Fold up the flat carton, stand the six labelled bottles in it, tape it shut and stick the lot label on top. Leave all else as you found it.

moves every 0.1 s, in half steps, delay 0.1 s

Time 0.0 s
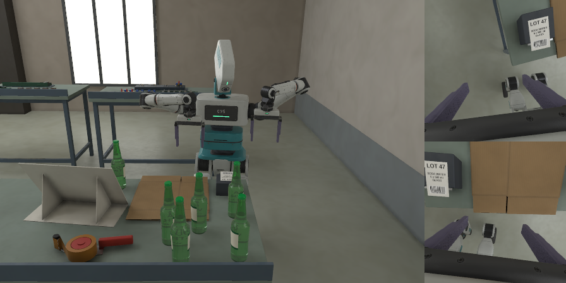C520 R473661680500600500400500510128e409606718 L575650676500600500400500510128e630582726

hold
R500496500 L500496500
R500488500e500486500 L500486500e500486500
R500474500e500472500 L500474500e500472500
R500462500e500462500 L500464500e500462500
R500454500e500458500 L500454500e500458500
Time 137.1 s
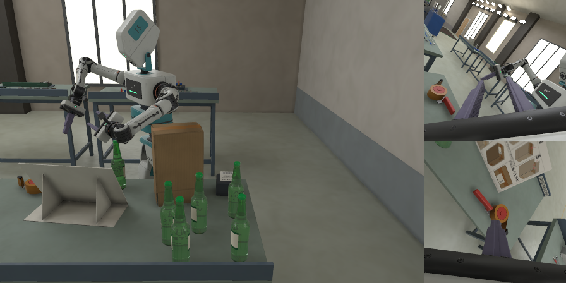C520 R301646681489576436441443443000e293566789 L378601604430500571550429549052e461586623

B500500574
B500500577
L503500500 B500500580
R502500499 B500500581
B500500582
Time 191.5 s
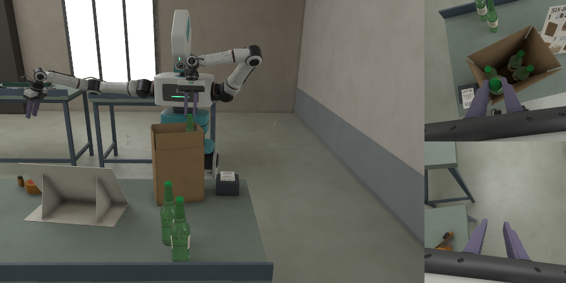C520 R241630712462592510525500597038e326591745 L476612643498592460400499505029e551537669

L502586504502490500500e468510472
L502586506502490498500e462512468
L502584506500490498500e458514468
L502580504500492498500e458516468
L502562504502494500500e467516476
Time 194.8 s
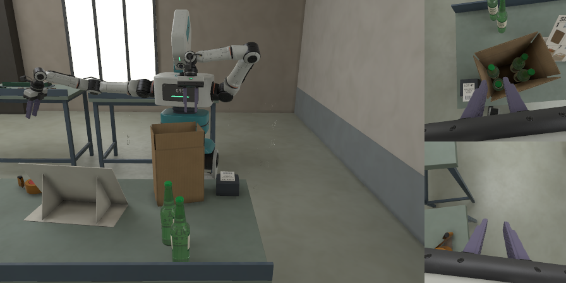C520 R241630712462592510525500597038e326591745 L476602644502592461400499494038e550533673

hold
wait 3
L500502498
hold
hold
hold
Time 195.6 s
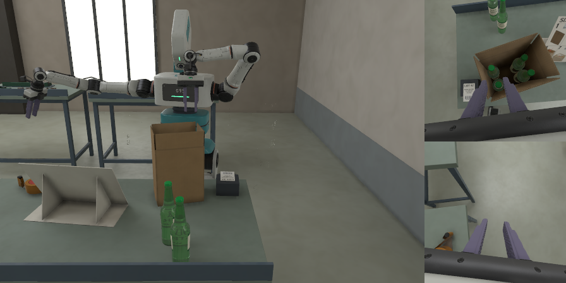C520 R241630712462592510525500597038e326591745 L476602643502592461400500493038e550533673

B500500501
B500500505
B500500512
B500500519
B500500526
R500500498 B500500533
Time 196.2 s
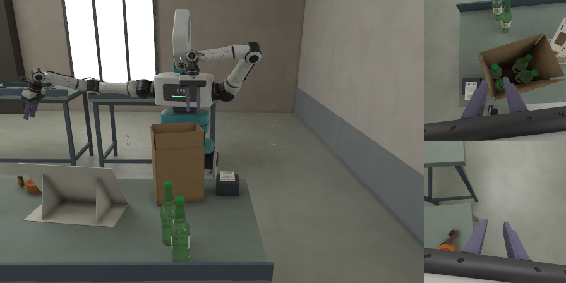C520 R242630702462592508521500598038e326591741 L481602644504592461401500489038e552533676

R500500496 B500500539
L502500500 B500500545
B500500551
B500500556
R502500498 B500500561
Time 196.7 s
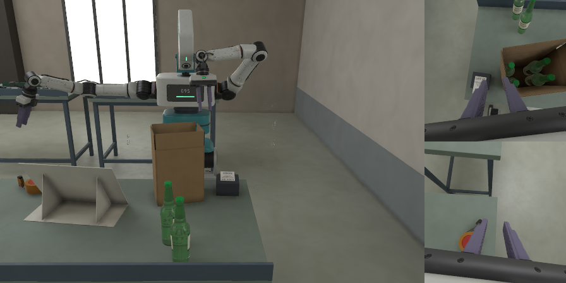C520 R253630660461592501502500600038e328591712 L498601649511592463405500470038e563533695

B500500565
B500500569
B500500573
B500500577
R501498498 B500500579
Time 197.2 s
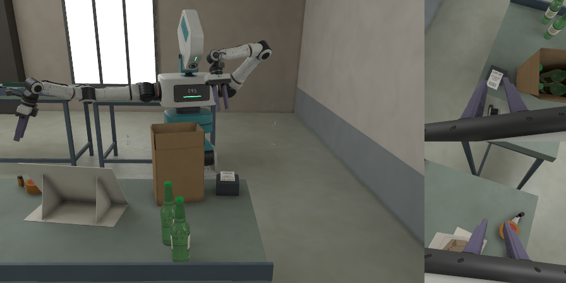C520 R279630611461592492478500598038e336591684 L519602660520592466415499448038e570533717

B500500580
B500500582
B500500583
R500500500500498500500 L502500501 B500500582
B500500581
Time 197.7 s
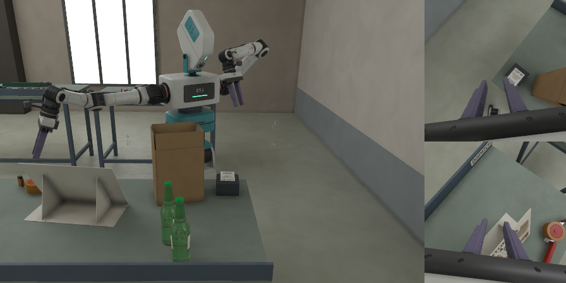C520 R333630555467592479446499584038e366591640 L542602683530592475437499422038e570533757

B500500581
R500500500499500499500 B500500580
B500500577
B500500574
B500500570
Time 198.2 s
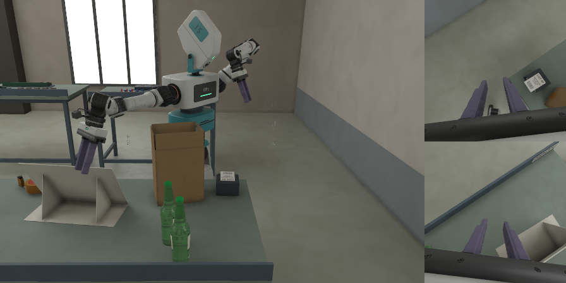C520 R388630527474592471425500566038e392591619 L554602707536592484461499408038e562533783

B500500566
R498500501 B500500562
B500500558
L499500498 B500500552
B500500546
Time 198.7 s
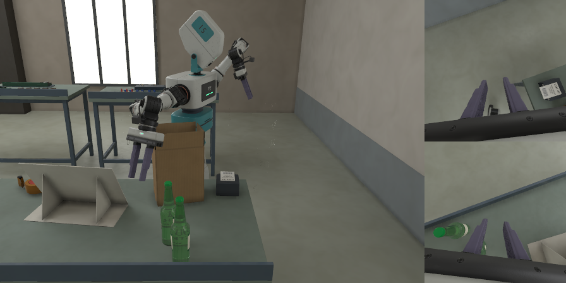C520 R441630515482592465411500546038e424591605 L559602729538592493484499401038e548533806

R498500501 B500500540
B500500534
R498500500 B500500528
R498500498 B500500521
B500500514
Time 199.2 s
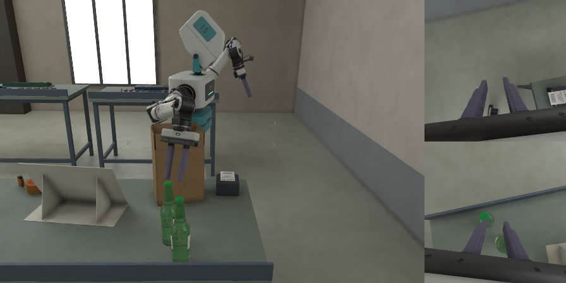C520 R472630513487592463406500533038e446591601 L560602743539592499498499400038e536533818

R498500500 L500500498 B500500507
R498500500
hold
hold
R500500500
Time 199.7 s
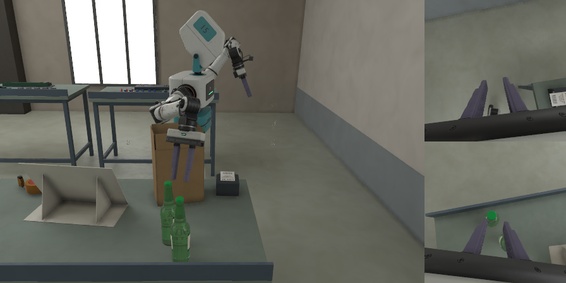C520 R475630514488592463405500532038e447591600 L559602744539592499500500400038e535533819

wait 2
R508508487500500500512
R513520474
R506542471
R497564474
R493564479
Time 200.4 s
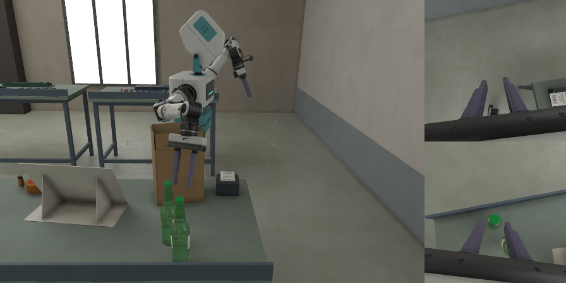C520 R476635509487592463405500532050e451589600 L560602744539592499500500400038e535533819

R494548483
R496530488
R499518492
R499508496
hold
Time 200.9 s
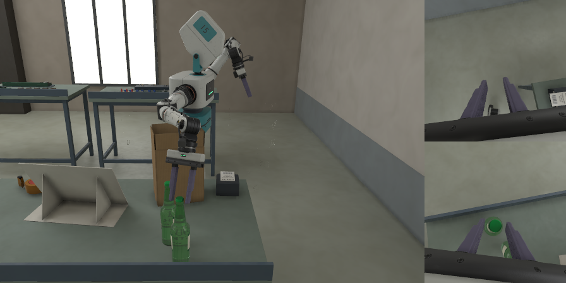C520 R475647505488592463405500532050e454589599 L559602744539592499500500400038e535533819

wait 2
R500500500500500500460
R500500500500500500460
R500500500500500500460
hold
R500500500500500500460
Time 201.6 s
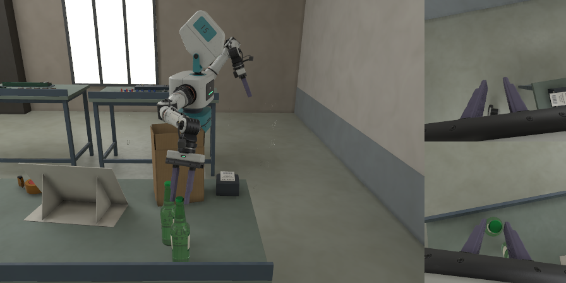C520 R475647505488592463405500532031e454589599 L559602744539592499500500400038e535533819

R500500500500500500490
R500492500500500500490
R500478500500500500490
R504450501500498500500
R511420505498494500500
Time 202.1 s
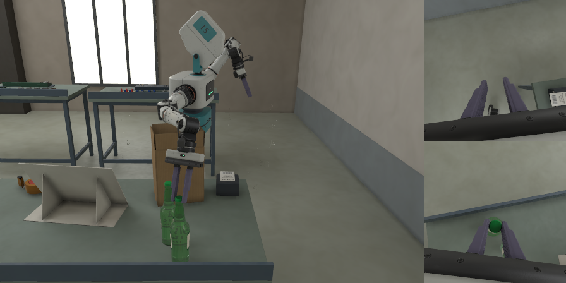C520 R474643505488592464405499531029e455588599 L559602743539592500500500400038e535533819

R527406521498486498500
R552410544498474498500
R572422561498468498500
R580432570498466498500
R582438576500466498500
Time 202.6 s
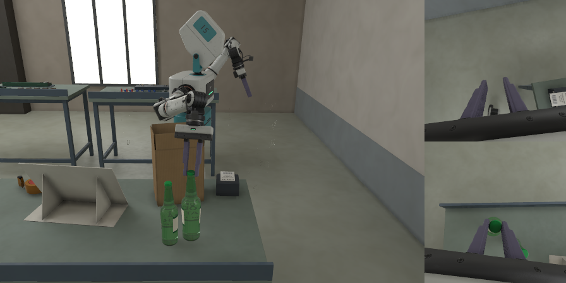C520 R489622517496592461400500508029e451588600 L559602743539592500500500400038e535533819

R585442580500466498500
R585446584498466500500
R584448586498466500500
R582448588500466500500
R582448588500464498500
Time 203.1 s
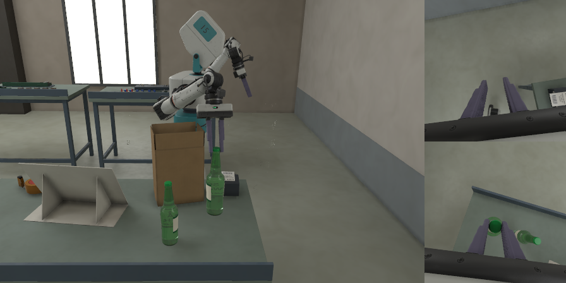C520 R509610536507592462402499480029e452587600 L560602743539592500500500400038e535533819

R578448591500464498500e518474502
R577448593500464498500e520472501
R573446593498464500500e527470503
R571448596498462500500e529466504
R567446596498464498500e529462506
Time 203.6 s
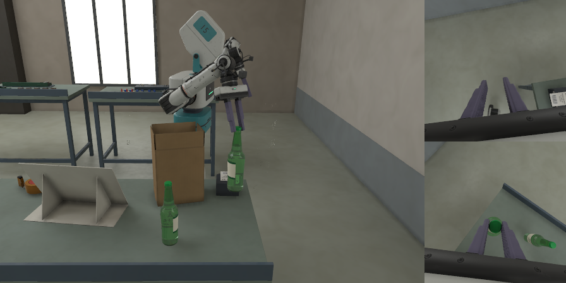C520 R530597561520592467414500448029e458580600 L560602743539592500500500400038e535533819

R563444597500464498500e531462508
R559444599500464500500e536462510
R553442602498466500500e536456514
R548442603498468498500
R542438604498470498500
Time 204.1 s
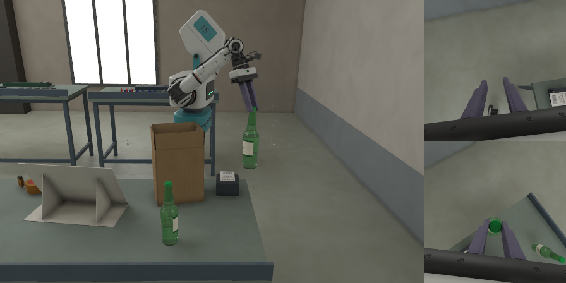C520 R547583588529592476436500423029e467569602 L560602743539592500500500400038e535533819

R536436604500472498500
R527432603500476498500e528444529
R519430602498480498500e519434536
R511426601498486498500e516430544
R511426599498490498500e521434550
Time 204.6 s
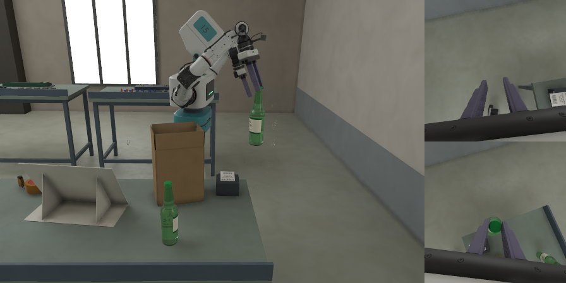C520 R555564619534592484457500410029e478550612 L560602743539592500500500400038e535533819

R511424597498494498500e527438555
R513432585500494498500e529448553
R516448564500494498500e524464543
R513470537498494498500
R506486513
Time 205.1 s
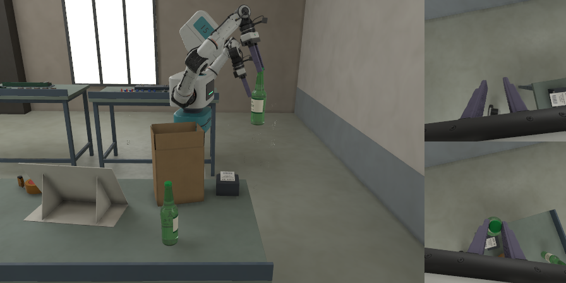C520 R560549639536592486462500407029e486538625 L560602744539592500500500400038e535533819

hold
hold
hold
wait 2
R496496502500500498500
hold
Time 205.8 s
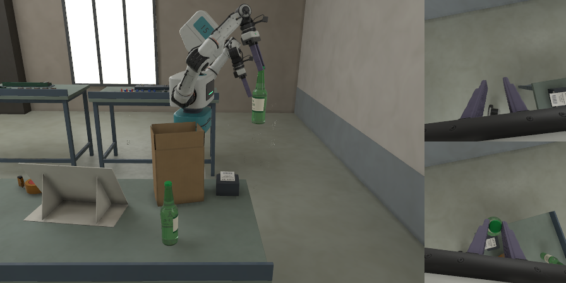C520 R560549639536592485463500407029e486538624 L560602743539592500500500400038e535533819

hold
hold
hold
B494500504
B482500511
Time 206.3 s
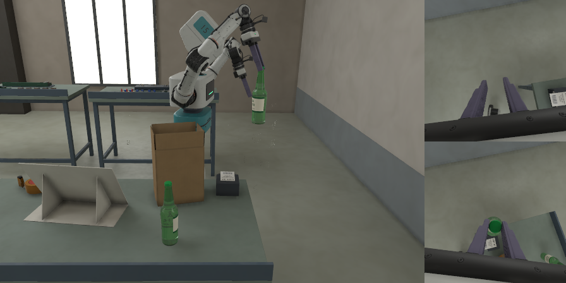C520 R560549639536592485463500407029e485538624 L560602744539592500500500400038e535533819

B469499519
B459499526
R492490505 B450499532
B443498537
B438498540
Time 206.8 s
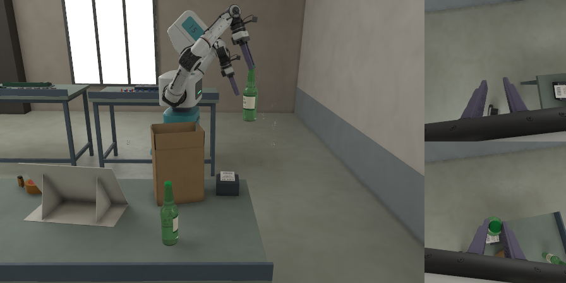C520 R546549655537592489473500404029e474538632 L535602758539592504511500401038e502533830

L496498502 B437498541
B438498540
B441497538
B447498534
B455499529
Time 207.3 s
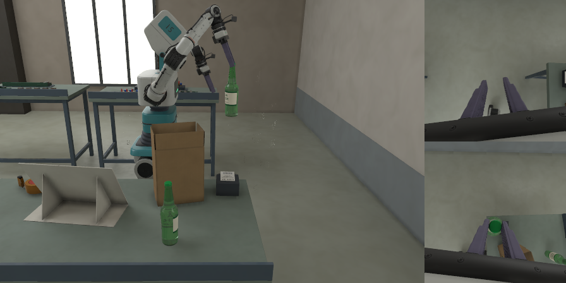C520 R524549673539592495488500401029e457538639 L497601774538592509525499403038e454533840

B464499523
B475499516
R502498498 L502502498 B488500508
B498500498
B501500485
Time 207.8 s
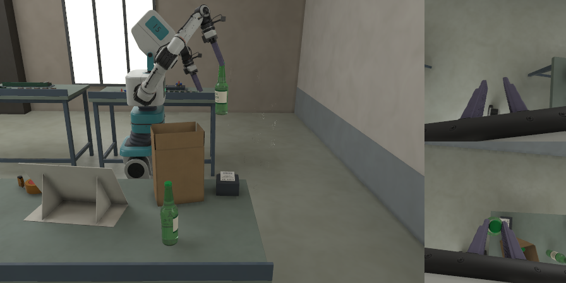C520 R515549678539592497493500400029e450538641 L484601777538592511530499405038e438533842

B501500472
R493492495 L496498497 B500500459
B500500448
R496494498 L500498498 B499500439
B499500432
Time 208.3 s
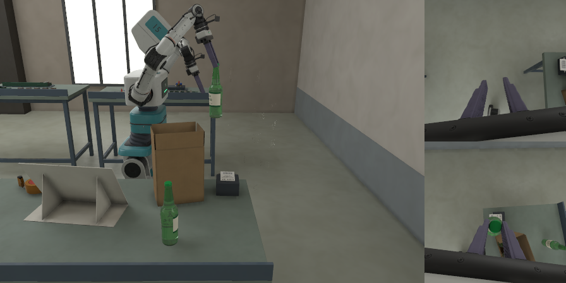C520 R506549661538592491478500402029e438538635 L489602764539592506516500401038e450533835

B500500428
B500500427
B500500429
B500500434
R497494503 B500500441
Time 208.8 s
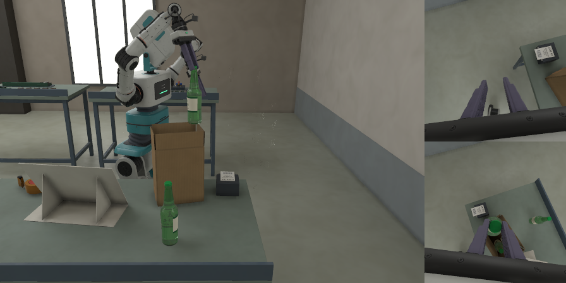C520 R476549632534592481451500413029e401538627 L491602735538592495486500401038e476533813

B500500451
R499494504 B500500462
B500500475
R501494504 B500500489
R503494503 L500500504
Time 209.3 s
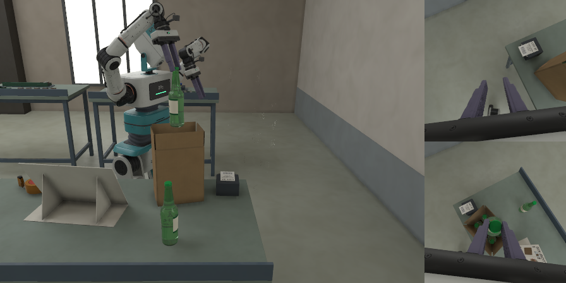C520 R461549622531592477440500420029e386538627 L489602723538592490474500403038e485533802

hold
hold
R496496502
hold
R499494503
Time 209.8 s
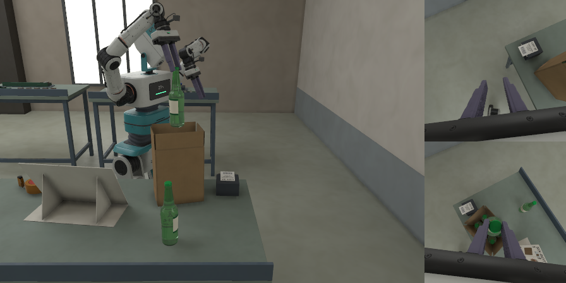C520 R462549623531592477440500420029e387538627 L489602724538592490474500403038e485533803

hold
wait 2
R498514501500502500500
R498538501500506500500
R497562499500508500500
R497578497500510500500
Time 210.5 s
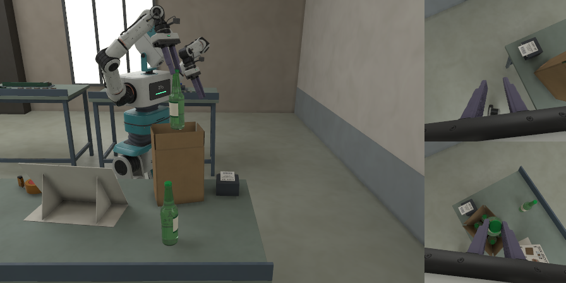C520 R462556623531592475438500422029e384542623 L489602724537592489474500403038e485533803

R497590497501512502500e480536472
R497592499501516502500e481534475
R498594501501520502500e487532479
R498598501501522502500e492530481
R498598496501522502500e497530482
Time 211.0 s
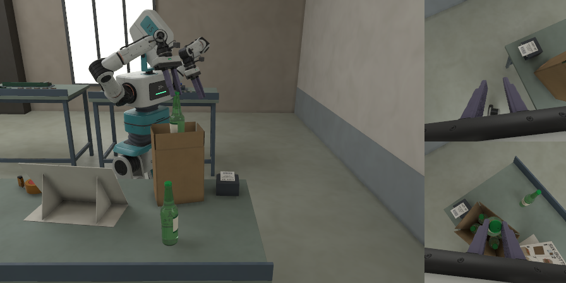C520 R462580622528592471428500430029e380551617 L489602724537592489474500403038e485533803

R498594496501522502500e500528485
R498592496501522502500e504524488
R500590496501520502500e506522489
R500588496501514502500e506524489
R499588498501508502500e506528489
